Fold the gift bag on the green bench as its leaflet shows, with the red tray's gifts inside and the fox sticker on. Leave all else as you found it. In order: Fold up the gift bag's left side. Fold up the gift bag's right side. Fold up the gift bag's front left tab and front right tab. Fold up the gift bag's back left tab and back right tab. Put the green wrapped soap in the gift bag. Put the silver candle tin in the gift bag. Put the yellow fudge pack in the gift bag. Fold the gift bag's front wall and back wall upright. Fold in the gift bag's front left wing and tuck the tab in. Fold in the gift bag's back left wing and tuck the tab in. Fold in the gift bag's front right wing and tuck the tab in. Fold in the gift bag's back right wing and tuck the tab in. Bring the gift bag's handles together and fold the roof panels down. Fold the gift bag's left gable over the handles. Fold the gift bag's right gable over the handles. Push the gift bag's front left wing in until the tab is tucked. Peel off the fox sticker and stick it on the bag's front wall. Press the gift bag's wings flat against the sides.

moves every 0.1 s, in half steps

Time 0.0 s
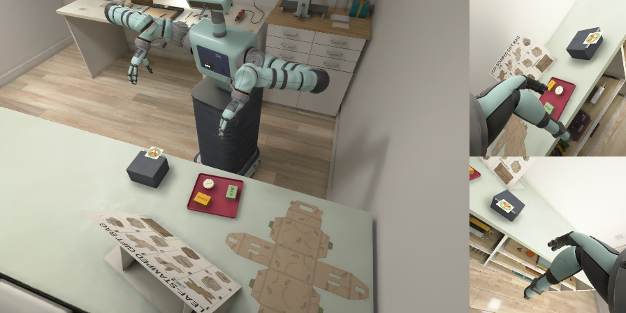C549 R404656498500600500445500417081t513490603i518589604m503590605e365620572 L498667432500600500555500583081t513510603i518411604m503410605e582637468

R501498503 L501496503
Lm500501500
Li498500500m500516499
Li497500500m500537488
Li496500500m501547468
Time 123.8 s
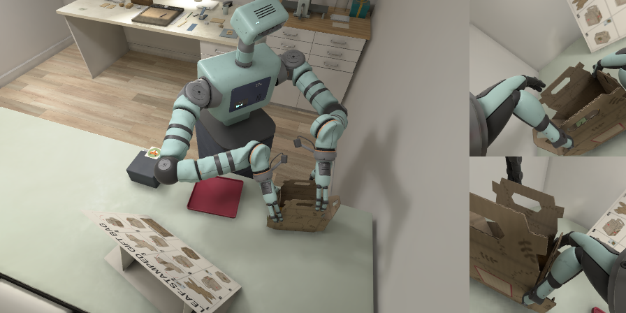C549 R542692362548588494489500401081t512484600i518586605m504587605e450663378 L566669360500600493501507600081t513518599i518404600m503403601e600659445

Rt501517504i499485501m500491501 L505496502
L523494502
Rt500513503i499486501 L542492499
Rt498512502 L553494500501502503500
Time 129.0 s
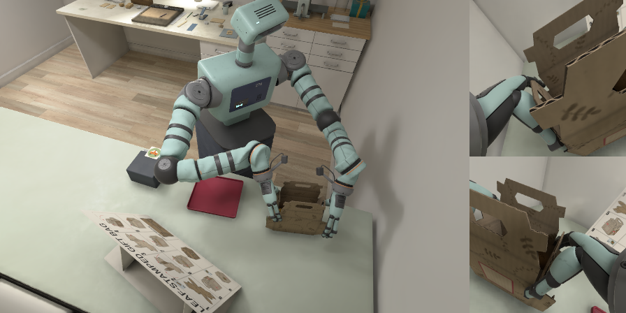C549 R541692361548588494487500401081t513489602i517584605m503584606e450663378 L576694352471596501503500600081t507518598i518404600m503403601e597669446

L496496505t515498502
L512496523t516497502
L526498540t516497501
L528498545t513498501
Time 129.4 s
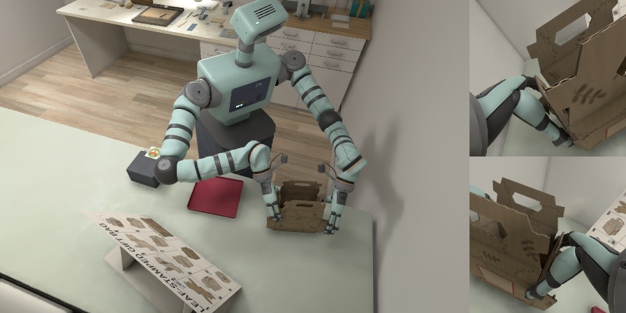C549 R542692362548588495488501401081t511489602i518584605m504584606e450663378 L579694355471596501503500600081t517515601i518404600m503403601e601672449

L519498541
L512498532t498501499
L508498521t491502499
L504498520t490502499
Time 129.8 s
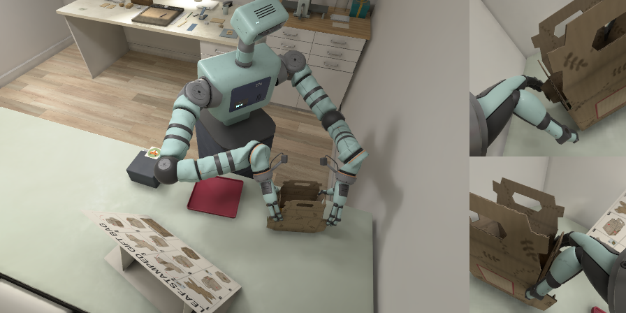C549 R542692362548588495489500401081t511489602i518584605m504584606e450663378 L582694362471596500502500600081t520516600i518403600m503403601e606676454

Rt501507501m499492500 L501498522
L498498523
L495498522i500503502
L491498520
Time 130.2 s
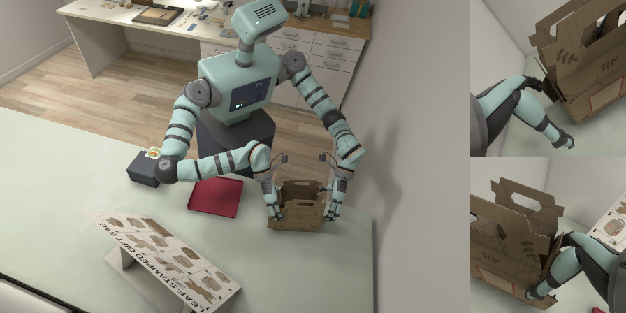C549 R542692362548588495489500401081t511489602i519583605m504584606e450663378 L582695366471596501502500600081t513517599i517401599m503403601e608678457

L490496517i501505502
Rt503507502 L487496514i501506502
L485498513i501506502
L483498510
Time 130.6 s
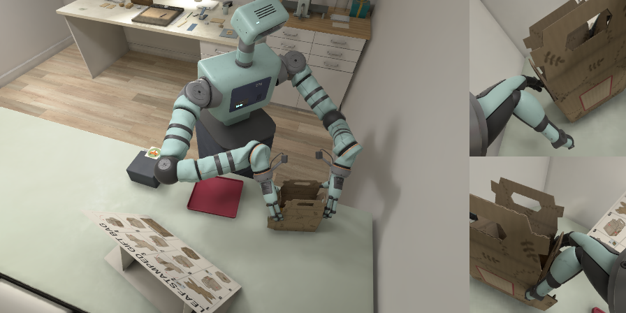C549 R542692362548588495489500401081t511488602i519583605m504583606e450663378 L579694369471596501502500600081t513518599i517403599m503403601e609679459

L482498507i502504502
L487498505i503504503
Li504505503
L494496504
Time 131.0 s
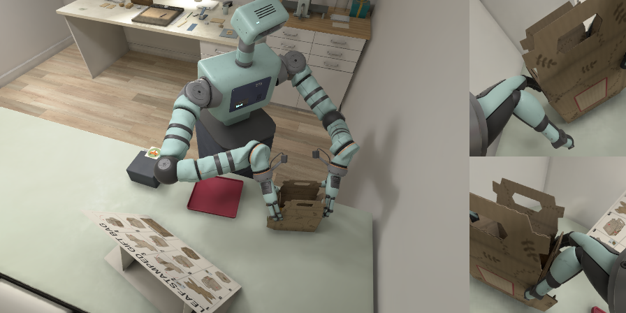C549 R542692362548588495489500401081t512488602i518583605m503583606e450663378 L577694370471596500501500600081t513517599i514402599m503403601e609680459

Li505506503
L496498498i505507503
L500498480i506507503
L505496460499504502500
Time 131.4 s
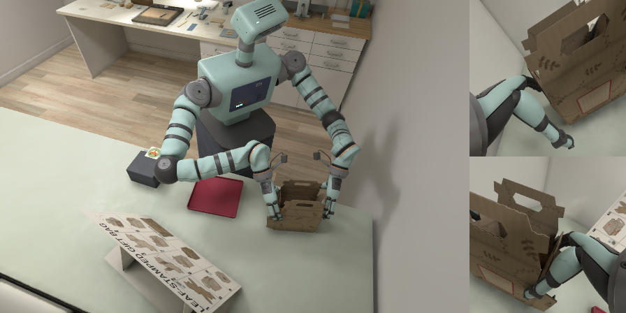C549 R542692362548588495489500401081t514489602i517584605m503584606e450663378 L578694366471596500501500600081t513517599i516408602m503403601e608679458

L498494460500504511500i506503502
L487492470499504522500i505500500
L476488485500502529500i505497499
Rt494507501m501493500 L470484500500502530500i506495498
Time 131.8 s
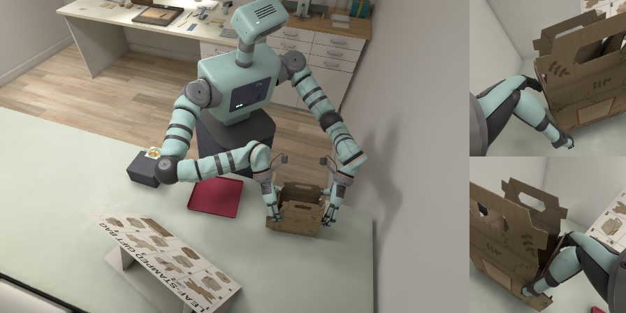C549 R541692361548588493487500401081t518489603i514585604m502584606e450663378 L575693361456590501501499600081t513517599i514409602m503403601e604676453

L474488504497504521500i508495498
Rt492507501m502493501 L483494503499504508500i508497499
L488494501i509499500
Li510500501
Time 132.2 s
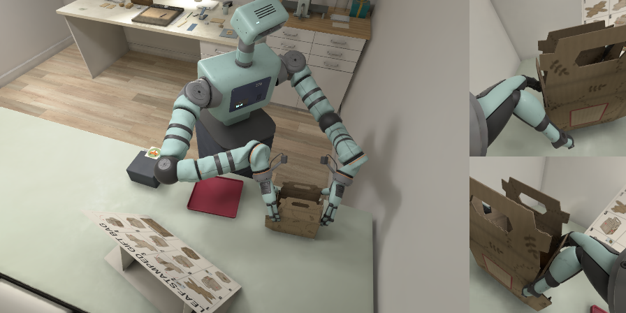C549 R541692361548587493486500401081t517489603i514585604m502584606e450663378 L573692361450587501500499600081t513517599i513403599m503403601e603678454

Rt494505500i502488502m502494500 Lt499497502i508502502m500502502
Rt498502500i501496501m500498500 Lt499492504i505508505m500508504
Rt500499500i500501500m500501500 Lt500489505i505513506m500512504
Ri501501500m500501500 Lt500489503i505514505m501513502
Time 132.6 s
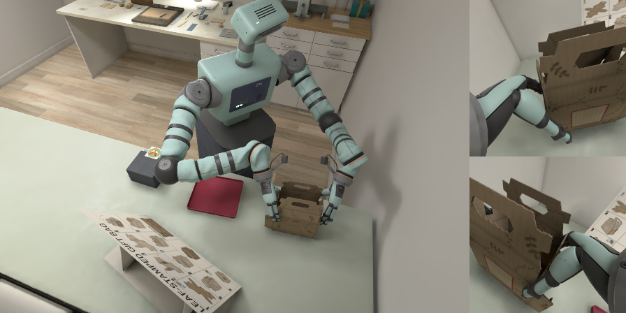C549 R541692362548587493487500401081t516487602i513587604m502585606e450663378 L573692361450587501501499600081t513510603i512407602m503411605e603678454

Rt501498499i501502500m500502500 Lt500498500i505505502m501500500
Rt501499499m500503500 Lt500494502i505509504m501500501
Rt500496497i502505499m500508497 Lt500488503i505513505m501502502
Rt497493496i503510496m501509496 Lt501483503i505516505m501506501
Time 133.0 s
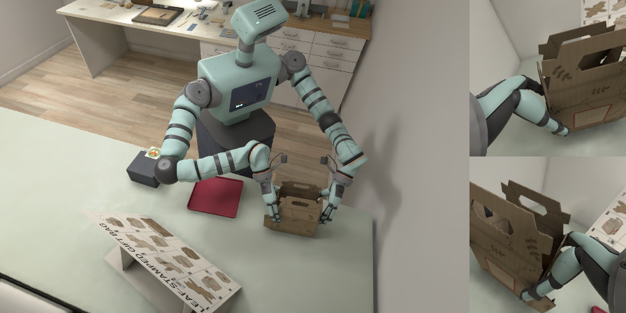C549 R541692362548587494488500401081t517483599i513593602m502590605e450663378 L573692361450587501501499600074t513500606i512412604m503415606e603678453

Rt496492495i504509496m501508496 Lt501483502i505517505m501508500
Rt496494496i505506497 Lt500488501i505515504
Rt499501500i504492504m501497501 Lt500491500i504515502m501505500
Rt502507504i501488506m501495502 Li504514502
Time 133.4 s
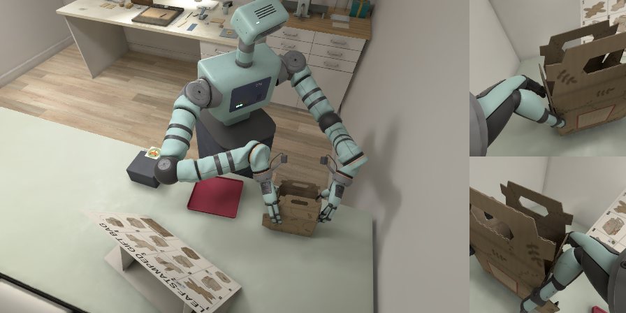C549 R542692362548587494488500401081t513477596i517596601m503594603e450663378 L573692361450587501501500600058t513491607i513418606m503422606e603678453

Rt503508504i499489505 Lm500502500
Rt503507503i499495501 Lt500493499i504513501m500502500
Rt503504502i499499500 Lt501496499i504511501
Lt500500499i503508501
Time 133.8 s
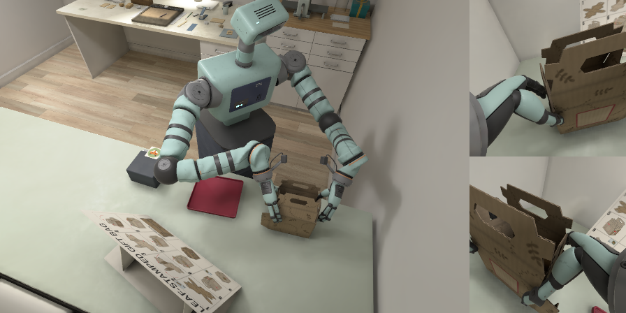C549 R542692362548587495489500401081t513482598i516589603m503591604e450663378 L573692361450587501502500600052t513487606i514421606m503424606e603678453

R502498501t504501501 Lt500504499i503506500m500499499
Rt503500500 Lt500505499i503505500
Rt502498499i501500500 Lt500508499i503502500m500497499
Ri501501500m500501500 Lt500512499i502499500m500496500
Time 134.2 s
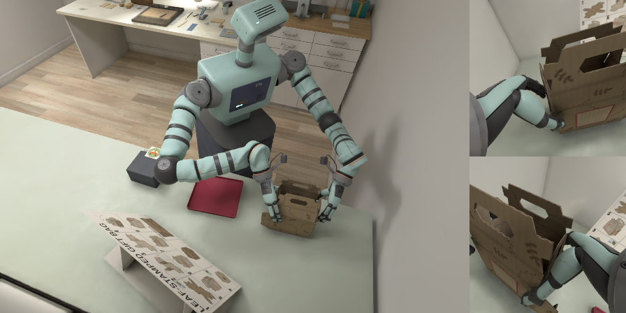C549 R542692362548587495489500401081t514481598i516590603m503591604e449663378 L573692361450587501502500600060t512493605i514419605m503422605e603678453

Rt501497499 Lt500511499i503498500m500496500
Rt500498499i501501500
Rm500501500 Lm500498500
Li504502501
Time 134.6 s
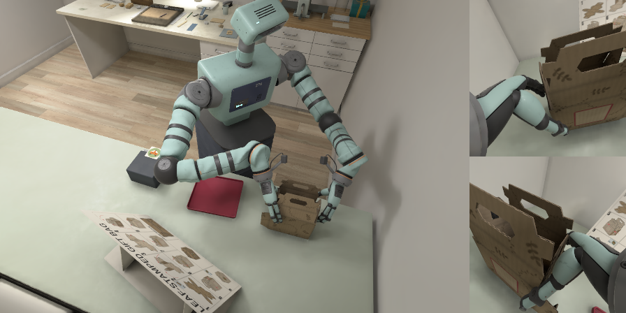C549 R542692362548587495489500401081t514478597i517591603m503592604e450663378 L573692361450587502502500600072t512502605i515416605m503419605e603678453

R501496503500500500500 L501496503500500500500i504503501
Li505503501
L498496504i505504501
Li504504501
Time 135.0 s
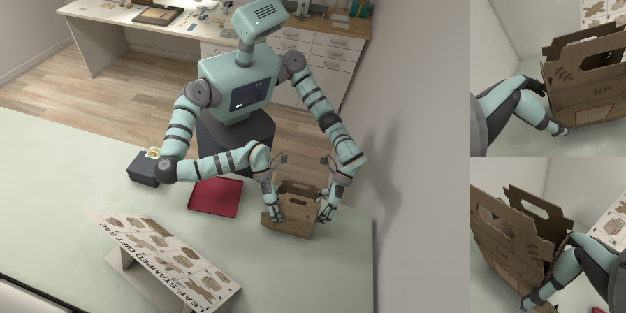C549 R542692362548587495489501401081t513478597i517591603m503592604e450663378 L573692361450587502502499600073t512503605i518416605m503418605e603677453

R499498502
Li503505501
R501498503499500502500t500499500 L500496504497500501500
R498500505498500504500 L503496503i502506501
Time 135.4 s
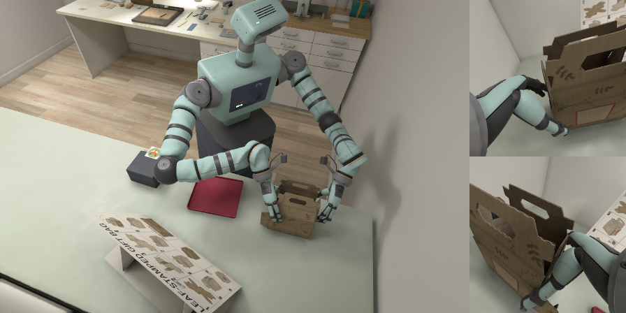C549 R542692362548588495489500401081t513477597i517591603m503592604e450663378 L573692361450587501501500600072t512503605i519417605m503418605e603678454

R486504507500502509500 L503496503500500500500i502506501
R474506508501502513500 Li501505501
R469508510502500516500 Li499501500
R472506509501500513500 Li498497499
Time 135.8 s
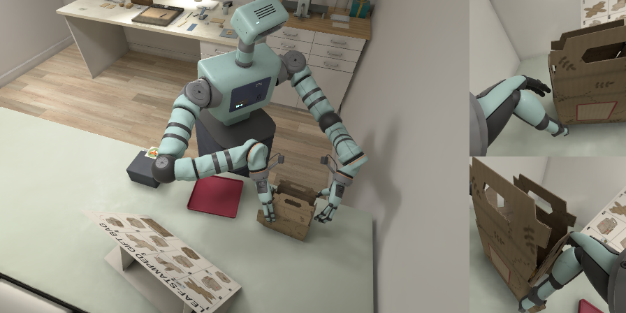C549 R536694363539592495488500401081t515476596i517591603m503592604e448661378 L573692361450587501501500600070t512503605i520422606m503418605e603678454

R484502506500500509500t499501500 Li498497499
Li498497500
hold
hold
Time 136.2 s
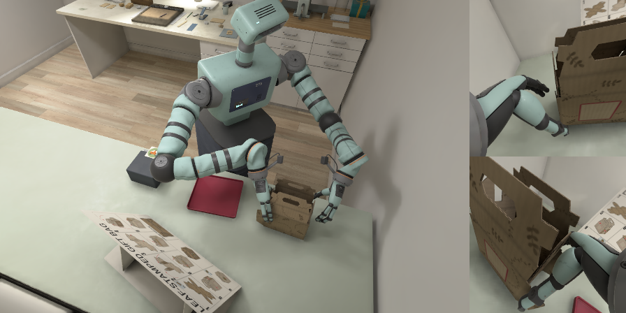C549 R535694364537593496488500401081t516477596i517591603m503592604e447660378 L574692361450587501501500600072t512503604i518418606m503418605e603678454

hold
hold
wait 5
Rt498501500 L501498492498508495500t500504500i500496500m500496500
Rt499500500 L502498481498514490500t500510498i500491498m500490499
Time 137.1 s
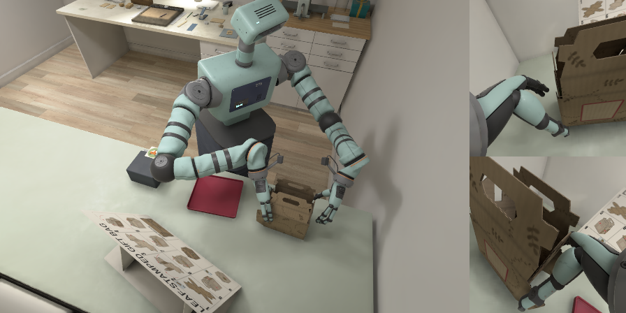C549 R535694364537593496488500401081t516477596i517591603m503592604e447660378 L574692359452588502505500600077t512505605i518415605m503416605e603677453

Rt500499500i500501500 L500500480498516490500t500514495i500487494m500485496
R499498502498500499500t500498499i500502499m500502499 L499500482497518488500t500512495i500489495
Rt499497498i500503498m500503498 L497498481497518488500t500508496i500492496
Rt499497498i500502498m500504498 L492500483497516488500t500503498i500493496
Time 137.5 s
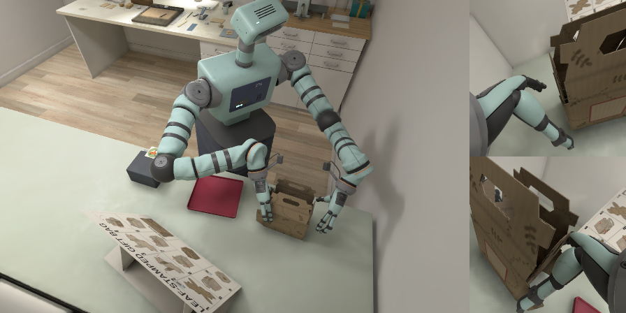C549 R534694364537593495488500401081t517474594i517592603m503594603e447660378 L574693355461592507519501598081t513518600i517406602m503403601e598670447

R500498504t498494494i500511492m500510494 L491500485497516488500
Rt497494493i501520483m500513490 L491498485497516488500i500496497
Rt496496494i501518482m500512491 L490498487497516488500
Rt496498496i501513485m500508494 L490498489496516489500
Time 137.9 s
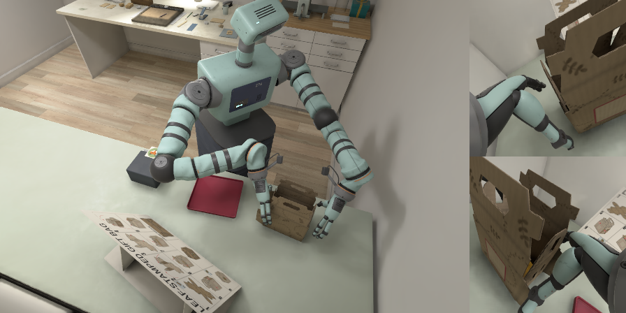C549 R534694364537593495488500401081t514469588i518610587m503608593e447660378 L572694351470595509532501595081t513518599i517404601m503403601e591662441

Rt498500499i500504496 L494498495498510495500
Rt500500501i500498504m500501499
Rt502500500i500496506
Rt501500501i500496505
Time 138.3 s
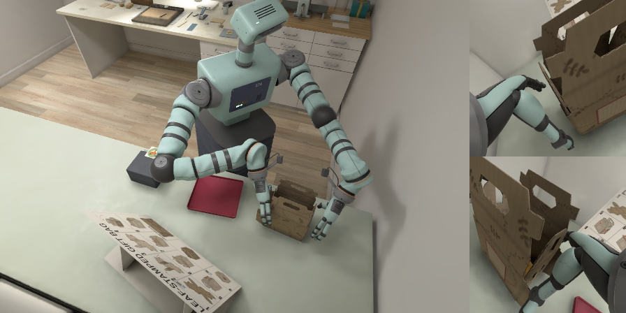C549 R534694364537593495488500401081t514469588i518610589m503610592e447660378 L571694350472595510534501594081t513518599i517404601m503403601e588658439

hold
Rt499500501
Rt499500500 L499496508
L500496509
